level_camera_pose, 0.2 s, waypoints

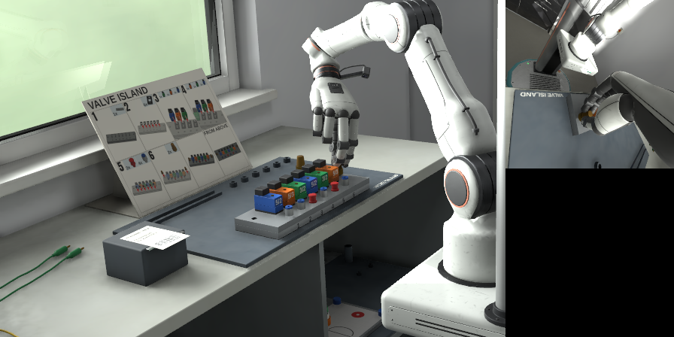R 162 578 1925, -14 98 -14, 21 -11 -97, 10, tips 19 48 177, 34 75 177, 9 84 180, -15 61 79, -31 59 72. Base. Camera 656, -2 29 96, 100 8 0
R541644731486598486521489403010t500500500i500500500m500500500r500500500l500500500 B500500500

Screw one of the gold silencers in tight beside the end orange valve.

R540645731485598486521489403014t500498500i500504500m500503500r500501500l501500500
